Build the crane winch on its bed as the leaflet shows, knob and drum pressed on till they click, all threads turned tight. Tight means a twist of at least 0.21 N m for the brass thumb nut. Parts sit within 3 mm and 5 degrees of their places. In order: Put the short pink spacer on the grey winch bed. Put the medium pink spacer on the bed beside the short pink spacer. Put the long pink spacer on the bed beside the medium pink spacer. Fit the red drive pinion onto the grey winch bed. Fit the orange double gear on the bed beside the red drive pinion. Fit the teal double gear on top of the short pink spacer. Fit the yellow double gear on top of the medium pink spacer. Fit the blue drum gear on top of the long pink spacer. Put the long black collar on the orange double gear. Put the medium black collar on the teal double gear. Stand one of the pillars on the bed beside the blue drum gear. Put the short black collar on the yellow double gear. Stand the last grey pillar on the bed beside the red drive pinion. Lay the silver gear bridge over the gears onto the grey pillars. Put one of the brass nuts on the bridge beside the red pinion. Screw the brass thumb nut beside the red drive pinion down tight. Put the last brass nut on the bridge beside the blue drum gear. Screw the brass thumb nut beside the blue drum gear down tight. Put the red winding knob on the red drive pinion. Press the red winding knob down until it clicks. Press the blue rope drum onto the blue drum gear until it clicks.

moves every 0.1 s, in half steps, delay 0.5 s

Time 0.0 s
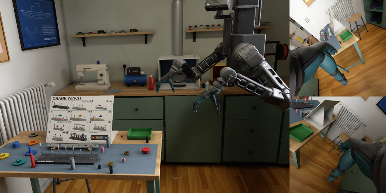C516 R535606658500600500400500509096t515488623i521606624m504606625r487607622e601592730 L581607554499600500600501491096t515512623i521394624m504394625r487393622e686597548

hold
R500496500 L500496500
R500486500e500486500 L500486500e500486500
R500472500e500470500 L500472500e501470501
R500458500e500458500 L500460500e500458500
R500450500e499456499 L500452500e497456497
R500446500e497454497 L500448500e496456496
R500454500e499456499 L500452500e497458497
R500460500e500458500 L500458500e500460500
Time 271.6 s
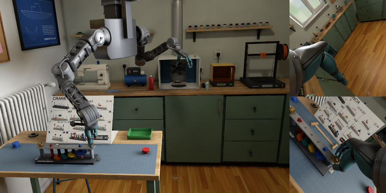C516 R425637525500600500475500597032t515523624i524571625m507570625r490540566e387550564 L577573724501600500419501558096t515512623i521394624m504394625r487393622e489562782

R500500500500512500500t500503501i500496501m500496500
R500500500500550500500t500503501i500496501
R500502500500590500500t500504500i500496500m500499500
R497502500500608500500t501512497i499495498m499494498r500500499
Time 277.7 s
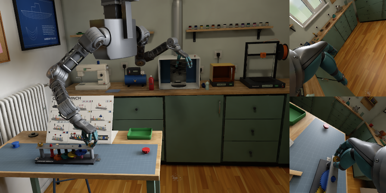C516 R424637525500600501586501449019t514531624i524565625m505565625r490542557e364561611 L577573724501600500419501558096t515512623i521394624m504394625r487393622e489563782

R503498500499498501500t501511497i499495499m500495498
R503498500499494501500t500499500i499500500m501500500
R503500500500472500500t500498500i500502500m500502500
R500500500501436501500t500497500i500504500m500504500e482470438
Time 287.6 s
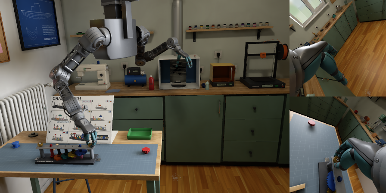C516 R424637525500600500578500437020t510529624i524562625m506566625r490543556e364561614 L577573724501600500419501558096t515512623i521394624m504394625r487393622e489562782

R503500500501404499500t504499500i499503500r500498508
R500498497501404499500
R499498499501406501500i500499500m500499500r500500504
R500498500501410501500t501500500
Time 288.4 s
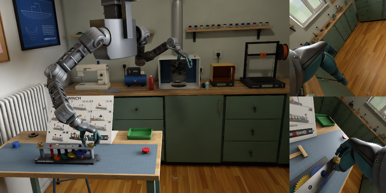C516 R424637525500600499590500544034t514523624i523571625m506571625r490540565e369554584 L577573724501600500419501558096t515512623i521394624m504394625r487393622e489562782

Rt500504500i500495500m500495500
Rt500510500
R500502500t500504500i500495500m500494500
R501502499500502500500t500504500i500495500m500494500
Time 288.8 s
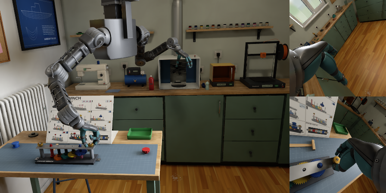C516 R424637525500600500575500566033t515523624i523571625m506571625r490540566e373552578 L577573724501600500419501558096t515512623i521394624m504394625r487393622e489562782

R503500500500506500500t501505499i500497500m500497499
R500500500500522500500t502523492i499490496m499490495r500501498
R500500500500542500500t504538483i497483493m499483491r500500497
R500500500499552499500t505537483i497483493r500500497
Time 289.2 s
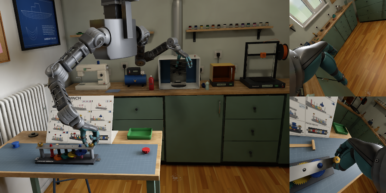C516 R424637525500600500575500566023t515528624i524566626m506566626r490540566e373552578 L577573724501600500419501558096t515512623i521394624m504394625r487393622e489562782

R501500501499554499500t506529489i498487496m500487494r500500497e472504544
R501498499499554499500t509531487i498486495m500485493r500500497
R503498497499554499500t512533485m499483492r500500497
R503498497499556499500t514531487i497488496r500501497
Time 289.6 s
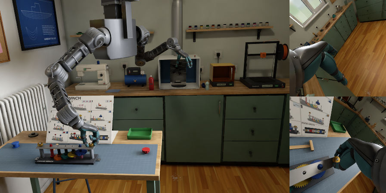C516 R424637525499600500585501553019t513530624i524564625m506564625r490540564e371553582 L577573724501600500419501558096t515512623i521394624m504394625r487393622e489563782

R502498496500556500500t516529488i497489496m498484493r500501497
R501500501500556500500t516527489m500488495
R501500501500556500500t517525491m500490496r500501498
R501500507500554500500t517523492m500494498
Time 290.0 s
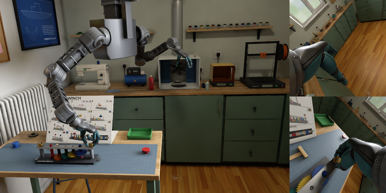C516 R424637525500600500599500516018t506531623i525562624m507565625r490540560e366555591 L577573724501600500419501558096t515512623i521394624m504394625r487393622e489562782

R502500509500554500500t517521492r500501499
R504500510500554500500t518520493i497488496m500496499r500501499
R505500509501552499500t518519493m500497498
R507500510501534499500t516518494m500499499
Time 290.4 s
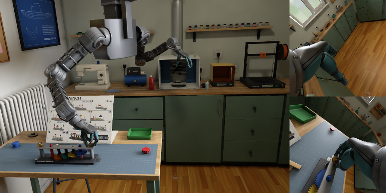C516 R424637524500600500595500470014t507533623i524564625m506560623r490542557e363556601 L577573724501600500419501558096t515512623i521394624m504394625r487393622e489563782

R507502510500514500500t516517494i498488496
Rt517518493
hold
Rt513516495i498489497
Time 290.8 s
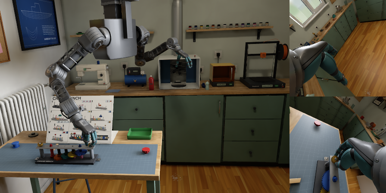C516 R423637524500600500580500440014t509533623i524565625m506559623r490543556e362558610 L577573724501600500419501558096t515512623i521394624m504394625r487393622e489562782

Rt506506499i499496499m500499500
Rt500499500i500501500m500501500
Rt501497500i500503500m500503500
Rt502495500i500505500m500505500
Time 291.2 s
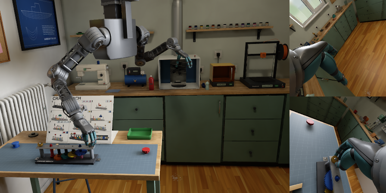C516 R423637524500600499576499435014t509533623i524565625m506559623r490543555e362559612 L577573724501600500419501558096t515512623i521394624m504394625r487393622e489562782

Rt506488501i500509500m500513501r500498504
Rt509488501i500506500m500514501r500497506
Rt507492501m500510501r500498508
R500500500t503498501m500502501
Rr500500504
hold
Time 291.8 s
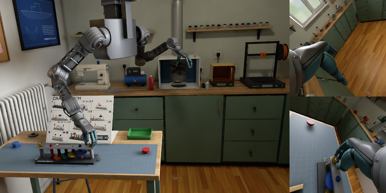C516 R424637525500600500576500435028t509526623i524571625m506566624r490542556e362559612 L577573724501600500419501558096t515512623i521394624m504394625r487393622e489562782

R500498500t500501500
R500494500r500500501
R500488500
R500484500
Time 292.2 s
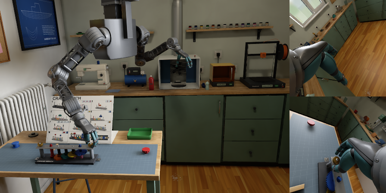C516 R424637525500600500576500435042t515518624i524574625m506575625r490540564e362559612 L577573724501600500419501558096t515512623i521394624m504394625r487393622e489562782

R500488500
hold
hold
hold
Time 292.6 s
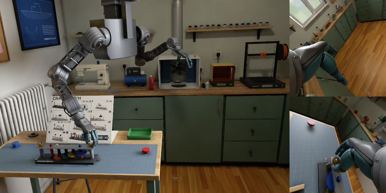C516 R424635525500600500576500435040t515519624i524574625m506574625r490540566e362559612 L577573724501600500419501558096t515512623i521394624m504394625r487393622e489562782

R501480501500492500500t500490500i499510500m500510500
R510462502500484500500
R538462506500478500500
R570478512501474499500i500503500
R591500518501472499500
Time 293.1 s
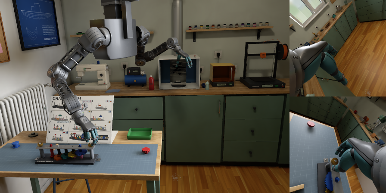C516 R424634525500600500576500435040t515519624i524574625m506574625r490540566e361558612 L577573724501600500419501558096t515512623i521394624m504394625r487393622e489562782

R597518518500472500500
R597530518500472500500
R597534518500472500500
R597534518500472500500
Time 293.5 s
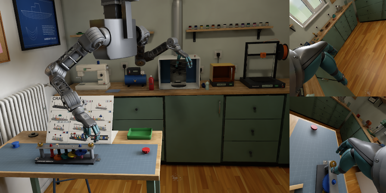C516 R430628526500600500584500445059t515510624i523583625m506584625r490540566e360555607 L577573724501600500419501558096t515512623i521394624m504394625r487393622e489562782

R597534518500472500500
R597536518500472500500
R595536517500472500500
R597534518501472499500
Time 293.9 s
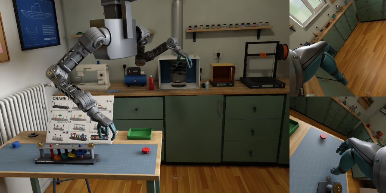C516 R450632530500600500593500464060t515509624i523584625m506584625r490540566e368560596 L577573724501600500419501558096t515512623i521394624m504394625r487393622e489562782

R594534518501472499500
R584530516500472500500
R570526512500474500500
R548522508500478500500
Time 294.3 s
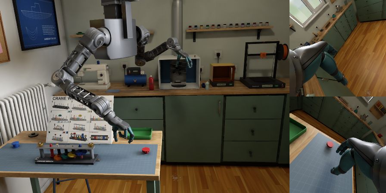C516 R471640534499600500599501484060t515509624i523584625m506584625r490540566e382566586 L577573724501600500419501558096t515512623i521394624m504394625r487393622e489562782

R528518504499482499500
R511510503500488500500
R503504500500496500500
hold
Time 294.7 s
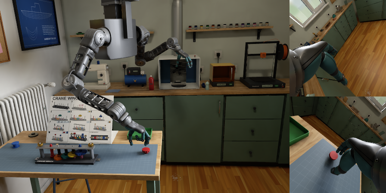C516 R492647538499600500600501508060t515509624i523584625m506584625r490540566e398571581 L577573724501600500419501558096t515512623i521394624m504394625r487393622e489562782

hold
hold
hold
R500512500
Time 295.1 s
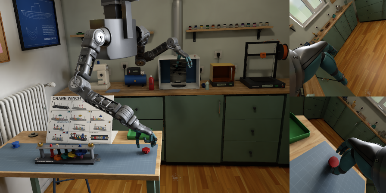C516 R496649538500600500599500517060t515509624i523584625m506584625r490540566e404572580 L577573724501600500419501558096t515512623i521394624m504394625r487393622e489562782

R500526500
R500528500
R500522500
R500512500
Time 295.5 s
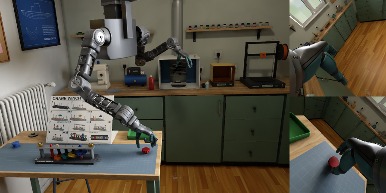C516 R496650538500600500599500517060t515509624i523584625m506584625r490540566e403572580 L577573724501600500419501558096t515512623i521394624m504394625r487393622e489562782

R500504500
hold
hold
hold
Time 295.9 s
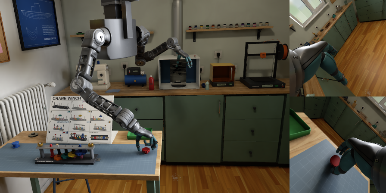C516 R496655538500600500599500516060t515509624i523584625m506584625r490540566e406574580 L577573724501600500419501558096t515512623i521394624m504394625r487393622e489562782

Rt500507500i500494500m500494500
Rt500513500i500488500m500488500
Rt500503500i500496500m500495500
Rt500506500i500498500m500498500r500500499
Rt500503500i500496500m500496500r500501500
Ri500495500r500501500
Rt500503500i500499500m500499500
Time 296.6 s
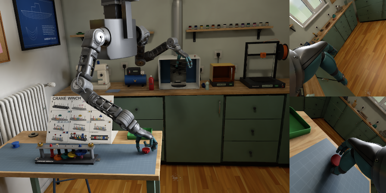C516 R496655538500600500599500517048t515515625i524578625m506578625r490540566e406574581 L577573724501600500419501558096t515512623i521394624m504394625r487393622e489562782

Rt501512498i500497499m500497499r500500498
Rt501520495i499493498m500493497r500500497
Rt501520495i499490498m500491497r500500497
R500498500i499488498m500489497r500500497
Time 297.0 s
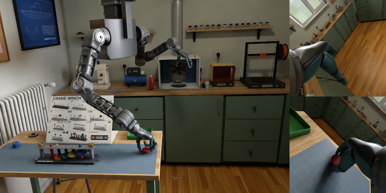C516 R496655538500600500599500517040t515519625i524574625m506574625r490540566e406574581 L577573724501600500419501558096t515512623i521394624m504394625r487393622e489562782

R500490500t501517496r500500497
R499480501i499489498m500490497r500500497
R492468500500498500500t501516496i499491498m500492498r500500497
R476458497500496500500t501515497i499492499m500493498r500501497
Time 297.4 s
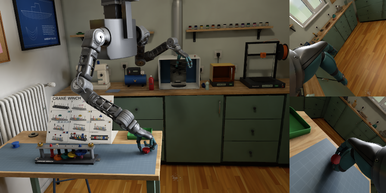C516 R496655538500600500599500517037t515523624i524575625m506574625r490541564e406574581 L577573724501600500419501558096t515512623i521394624m504394625r487393622e489562782

R448456496500496500500t501513497i499493499
R421462496500494500500m500494499r500501498
R402464496503494500500t501512498i499494499r500501498
R398464494503494500500t501511498
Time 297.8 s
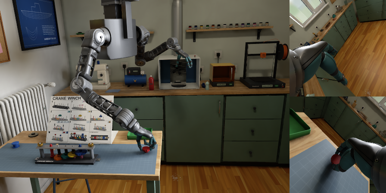C516 R496652539500600500599500517036t515522624i524573625m506573625r490541560e404573580 L577573724501600500419501558096t515512623i521394624m504394625r487393622e489562782

R396464494500494500500m500494498
R396466494500494500500m500495498
R396466494500494500500t501511498
R396466494501494501500e442462528
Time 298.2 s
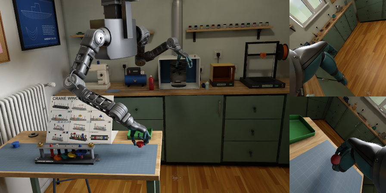C516 R480642537500600500598500521037t515522624i524574625m506573625r490542556e389566579 L577573724501600500419501558096t515512623i521394624m504394625r487393622e489562782

R396466494501494501500t501512498e447466534
R396468494501494501500m500494499e453468534
R394474493500494500500i499493499e458470535
R393482494500494500500
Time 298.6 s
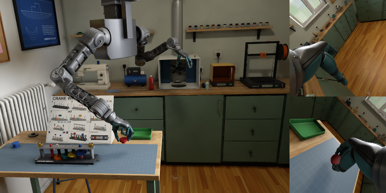C516 R458635536500600499597500525037t515521624i524574625m506573625r490543556e372555582 L577573724501600500419501558096t515512623i521394624m504394625r487393622e489563782

R390490494501494501500
R390498494501494501500
R391500493t501511498i499495499m500496499
R390502494501496501500t501510498e493506528
